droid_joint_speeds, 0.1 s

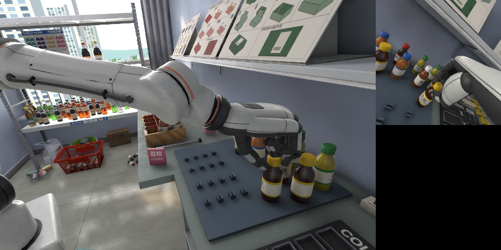R joints 47 20 83 33 29 -54, 653 -502 965, 33 -17 -93, 82 -44 37, 20, tips 22 44 176, 33 85 178, 8 86 177, -14 57 86, -30 57 78. Torso joints 305. Base. Camera 291 -667 1219, 55 74 -39, 78 -63 -8

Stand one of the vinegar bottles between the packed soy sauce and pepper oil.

[-0.03, -0.05, -0.12, -0.30, 0.13, 0.26, 0.96, 0.000, 0.012, -0.002, 0.000, 0.000, 0.000, 0.002, -0.009, -0.006, 0.000, 0.002, -0.011, 0.000, 0.000, 0.000, 0.000, 0.000, 0.000, 0.00]
